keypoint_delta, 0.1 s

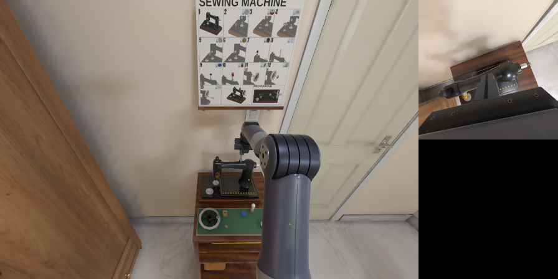R 192 497 651, 3 90 43, 100 0 -6, 4. Base. Head 0 32. Camera 810, 0 53 85, 100 0 0

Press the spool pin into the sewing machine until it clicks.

R501504500504501500495501500
